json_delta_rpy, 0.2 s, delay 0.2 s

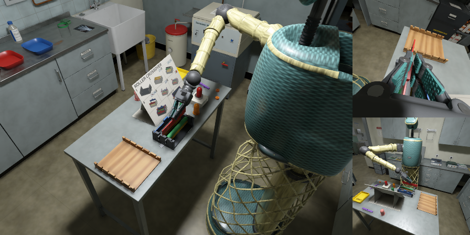R 543 84 193, 14 80 -58, 99 -17 1, 7. Base. Camera 134 951 1105, 30 -65 -70, -91 -42 0

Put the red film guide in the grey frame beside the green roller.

{"arm": {"position": {"x": -9.1, "y": -8.7, "z": -20.0}, "grip": 0.00}}
